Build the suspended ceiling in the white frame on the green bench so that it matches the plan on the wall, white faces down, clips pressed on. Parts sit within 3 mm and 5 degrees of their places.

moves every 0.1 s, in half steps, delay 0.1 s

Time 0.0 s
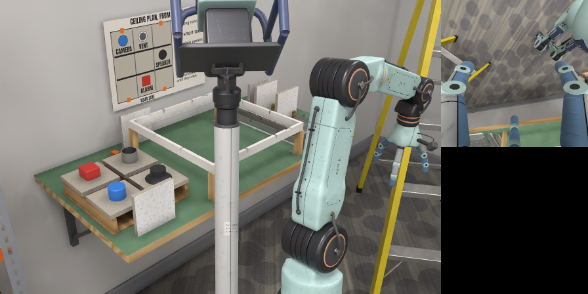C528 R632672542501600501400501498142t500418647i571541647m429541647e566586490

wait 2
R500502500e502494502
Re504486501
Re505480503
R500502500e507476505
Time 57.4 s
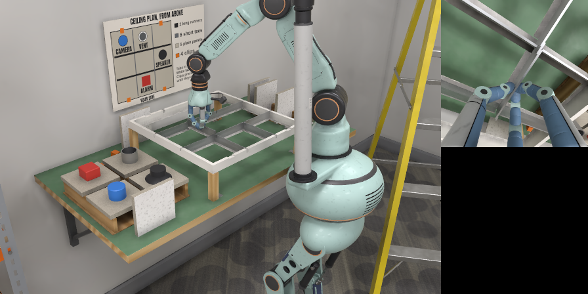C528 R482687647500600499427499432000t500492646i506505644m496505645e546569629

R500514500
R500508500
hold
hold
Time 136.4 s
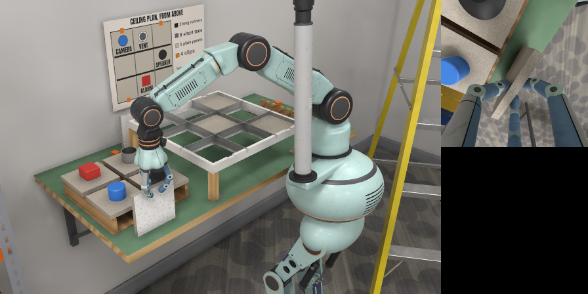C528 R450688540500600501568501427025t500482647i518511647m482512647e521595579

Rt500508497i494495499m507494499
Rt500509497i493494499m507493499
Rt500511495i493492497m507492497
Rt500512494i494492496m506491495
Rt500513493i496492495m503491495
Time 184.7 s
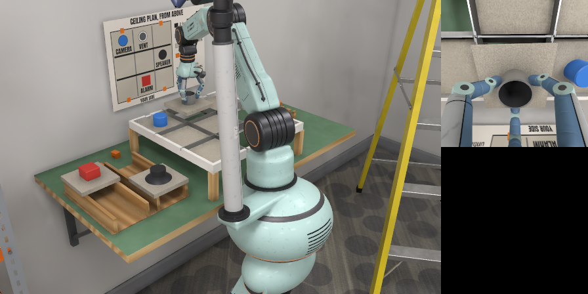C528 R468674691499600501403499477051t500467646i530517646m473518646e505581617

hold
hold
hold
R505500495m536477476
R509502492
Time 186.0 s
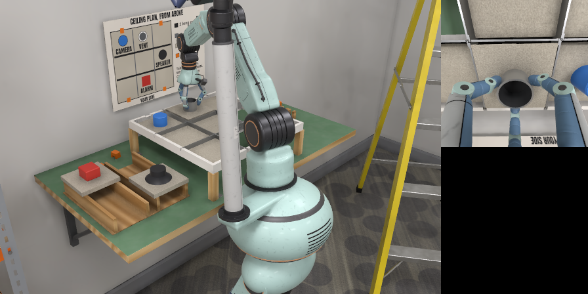C528 R470682689499600501402499478051t500467646i530517646m472517646e505582618

R500518500
R500512500
R500506500
hold
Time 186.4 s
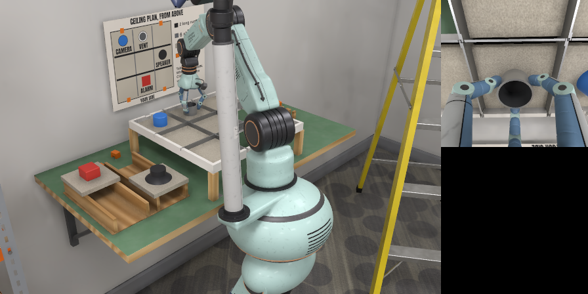C528 R470685689499600501402499478051t500467646i530517646m472517646e505583619

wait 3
Rm536477477
hold
Rt500519493i476484489m522486490
Rt500502500i497498500m502499500
R500498500t500498500i501501500m499501500
R500496500t500497500i503502500m497502500
R500486500t500492500i507504500m492504500
R500466500t500484500i514508500m485508500
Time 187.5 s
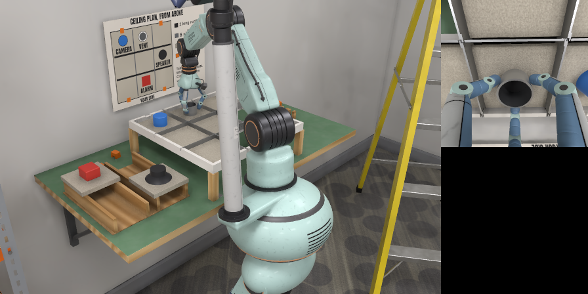C528 R470684689499600501402499478058t500463646i533519647m469519646e505583619

R497454496t500487500i510506500m488506500
R492454489t500493500i506503500m493503500
R481462473500498500500t500499500i501500500
R463472454500494500500
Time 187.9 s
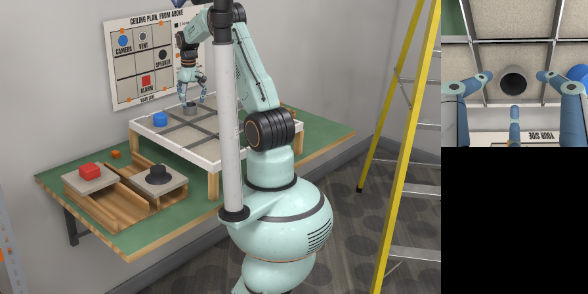C528 R469675688499600501403499478084t500450646i543525647m457525646e506579614

R448482436500490498500
R436492422500488498500
R430498415500486500500
R430504413498486500500
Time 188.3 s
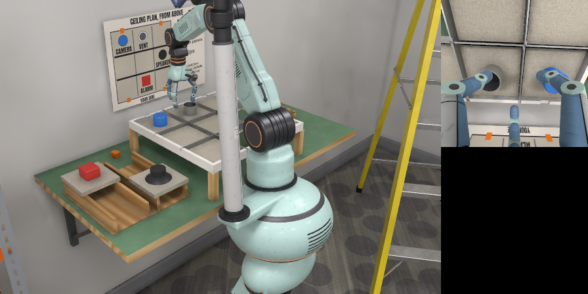C528 R457672673500600501404500470084t500450646i544525647m457525647e502574605

R430506411498486500500
R428508413498486500500
R428508413500486500500
R428510413500486500500
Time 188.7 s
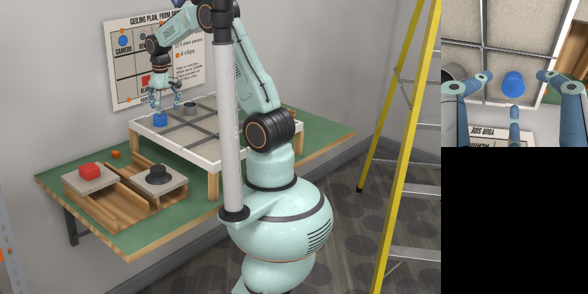C528 R444673656500600501408500462084t500450646i544525647m457525647e498572599

R430510413498486500500
R430510413498486500500
R428512413498486500500
R428512415498486502500
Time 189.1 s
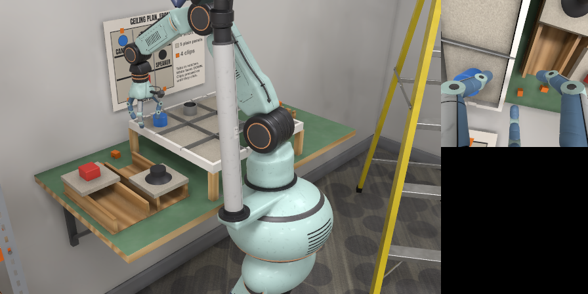C528 R426675634500600501413501451084t500450646i544525647m457525647e490573591

R430512415498486502500
R430512413500486500500
R430512411500486500500
R430514413498488502500
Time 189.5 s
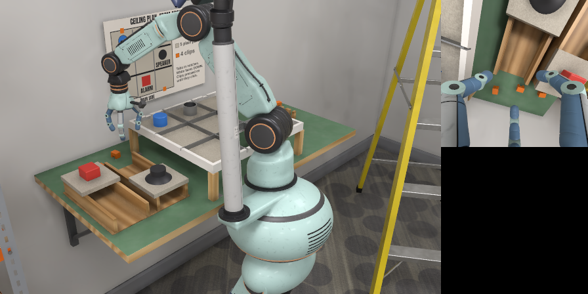C528 R411678615500600501419501442084t500450646i544525647m457525647e482577585

R430516415498488502500
R433518416500486500500
R441520427500488500500
R451524440500492502500
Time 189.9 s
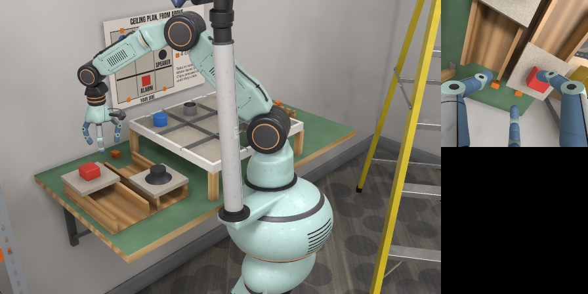C528 R398681598500600501424501435084t500450646i544525647m457525647e474581579

R464528456498494502500
R479528475498496502500
R492524489
R497512496
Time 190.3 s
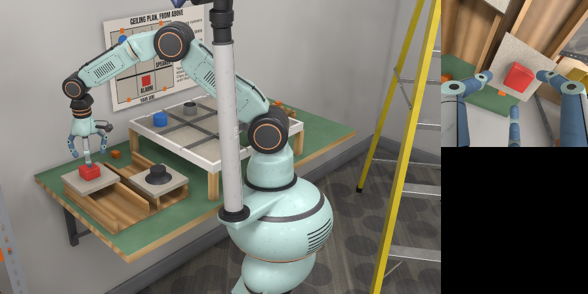C528 R390687587500600501427500431084t500450646i544525647m457525647e467587576

R500504500
hold
hold
hold
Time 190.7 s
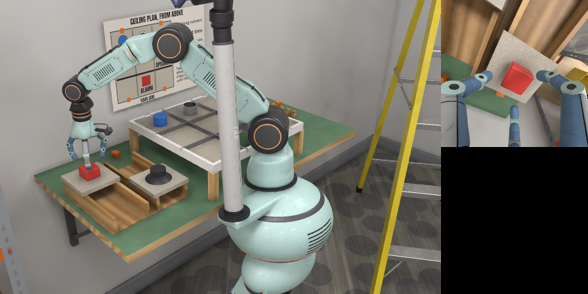C528 R390688587499600501427500431084t500450646i544525647m457525647e467587576

R500506498t500505500i496498500m504498500
R501514496
R502526498t500505500i496498500m504498500
R500534500t500505500i496498500m504498500
R500534500t500505500i496497500m504497500
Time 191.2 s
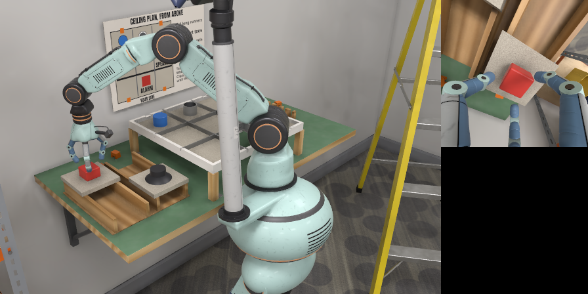C528 R390692587499600501427500431075t500455647i540523647m460523647e466589576

R500528500t500505500i495497500m504497500
R500518500t500505500i495497500m504497500
R500510500t500505500i495497500m504498500
Rt500505500i495497500m505498500
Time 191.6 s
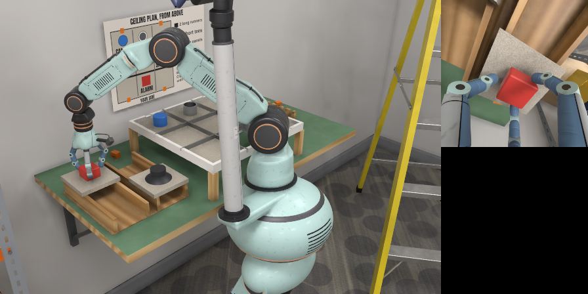C528 R390698587499600501427500431064t500461647i535520647m464520647e464591576

Rt500505500i499500500m505498500
Rt500505500m500501500
Rt500505500m500501500
Rt500505500
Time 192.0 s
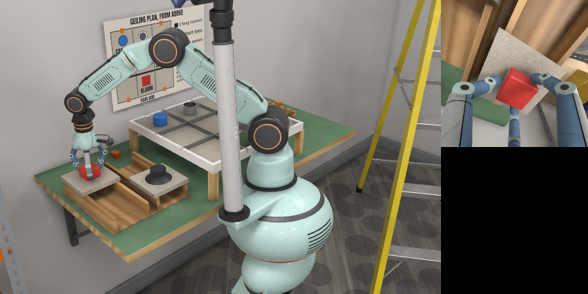C528 R390698587499600501427500431057t500468647i534519647m466519647e464591576

Rt500505500
Rt500501500i498499499m502499500
Rt500512495i482490494m517490494
R500498500t500524489i467481485m532481485
R500478500t500532483i458477476m541477476
R500456500
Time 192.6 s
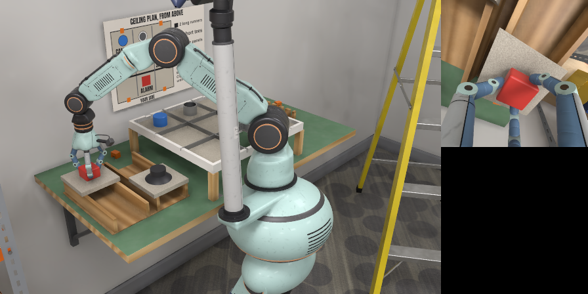C528 R390698587499600501427500431051t500473646i532518646m468518646e464591576

R502442500i460478476
R511442502t500529484
R530442511
R554446519500498500500
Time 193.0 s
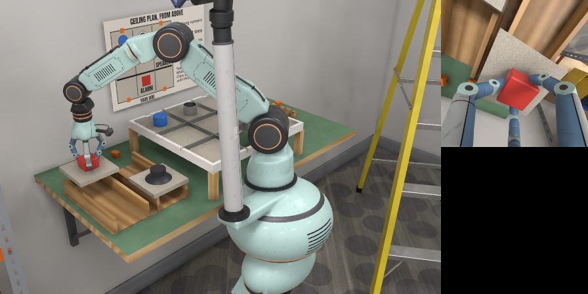C528 R391686587499600501427500431049t500474645i532518646m468517646e471584576

R580450527
R597452534498498498500
R602458535498498498500
R597464534500498498500
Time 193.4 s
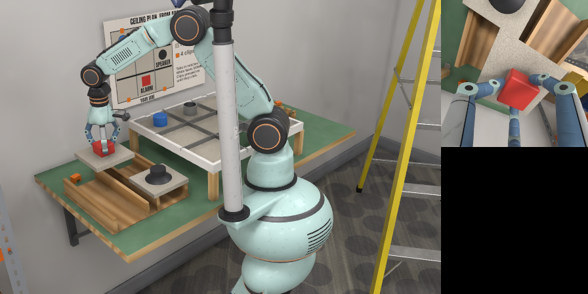C528 R406677593499600500428499431049t500474645i532518646m469517646e483574577

R563478522
R521492506
Rt500528485m540479476
hold
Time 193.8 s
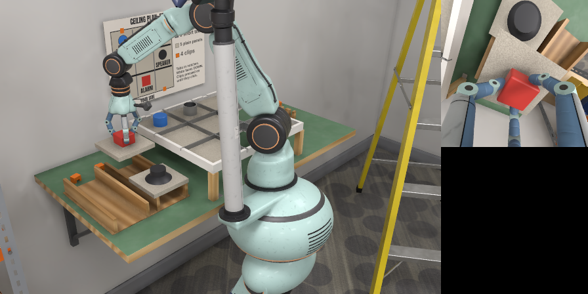C528 R420672598499600500429499430049t500474645i532518646m469517646e494567577

hold
hold
R546486516500498500500
R591472531
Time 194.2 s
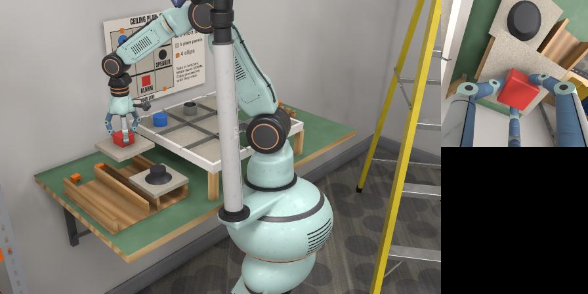C528 R421672598499600500429500430049t500474645i532518646m469518646e496566577

R612466537
R610470536
R608478538i459479476m540480476
R610484538
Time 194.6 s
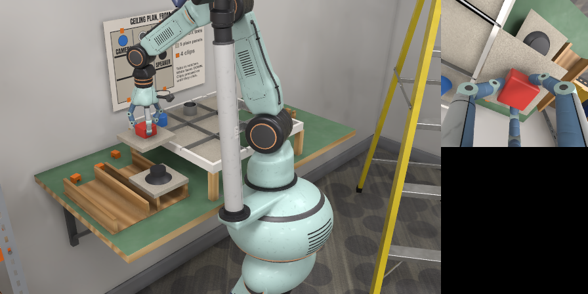C528 R441666605499600500429499429049t500474645i532517646m469518646e510560575

R610490538
R612496539
R612500537
R610500538
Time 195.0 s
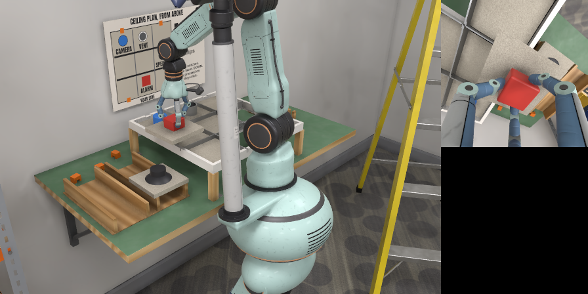C528 R465664614498600500429499429049t500475645i532518646m469518646e525556570

R610496538500502498500
R612494537
R610490538502502498500
R608488538502502498500
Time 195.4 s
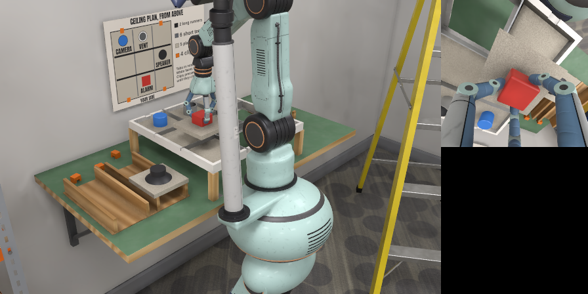C528 R492664623498600500429499430049t500475645i532518646m469518646e534554562

R604490535
R595496532500502498500
R580506527t500527486i458480476m541480476
R563518522
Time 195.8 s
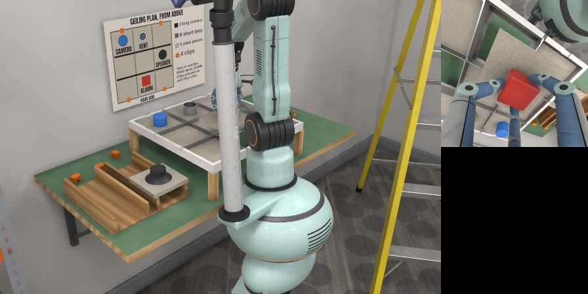C528 R513663631498600500428499431049t500475645i532518646m469518646e532555560

R535534512
R515546505
R504544501
R502536500
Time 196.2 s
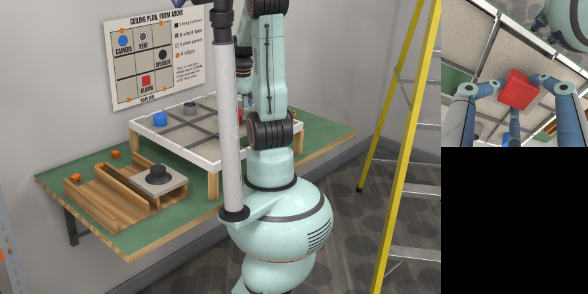C528 R520671633499600500428499431049t500475645i532518646m469518646e531555566

R500520500
hold
hold
hold
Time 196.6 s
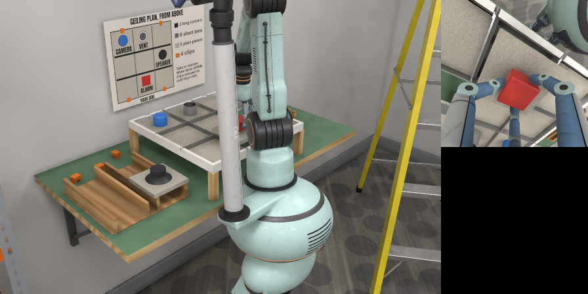C528 R520675633499600500428500431049t500475645i532518646m469518646e530555568

hold
R513500502
R523500504
R523502504
R517504503
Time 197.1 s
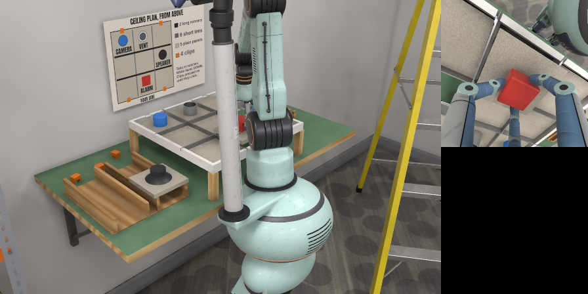C528 R523675634499600500428500431049t500475645i532518646m469518646e530555569

R508510501
R502516500
R500522500i458481475
R500528500
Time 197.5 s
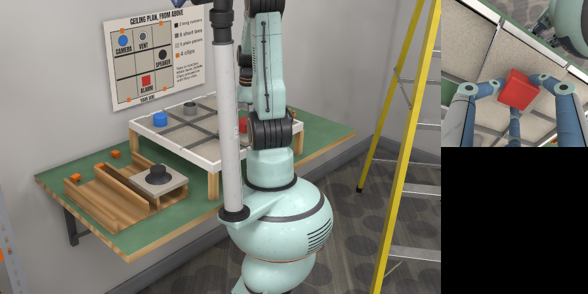C528 R525678634499600500428500431049t500475645i532518646m469518646e530555572

R500528500
R500524500
R500518500500502500500
R500512500
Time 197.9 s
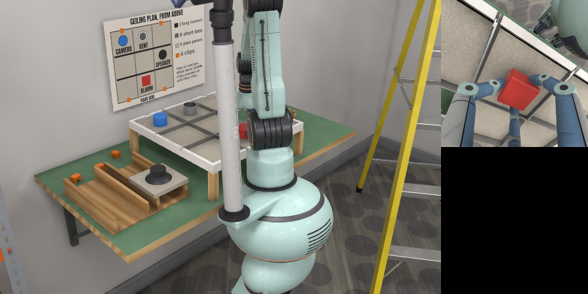C528 R525684634499600500427500431049t500475645i532518646m469518646e529556577

R500506500
hold
Rt500526487i458480475m542481475
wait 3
Rt500514494i476489491m524489491
R500500500t500500499i499500500m501500500
R500498500t500498500i502501500m499501500
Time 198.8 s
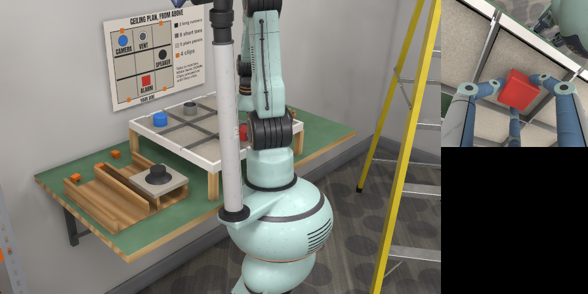C528 R524685634499600500427499432051t500474645i533519646m468519646e529556578

R500492500t500496500i503502500m497502500
R500474500t500486501i508505500m492505500
R500458498t500479501i513508500m486508500
R493456495500498500500t500483501i509505500m491505500
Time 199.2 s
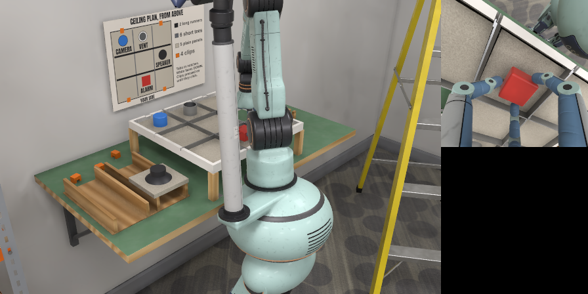C528 R524681634499600500427500432066t500464646i538522647m462522646e529556575

R482462489500496500500i502501500m498501500
R461472476500492500500
R439482462500488500500
R422494451500484500500
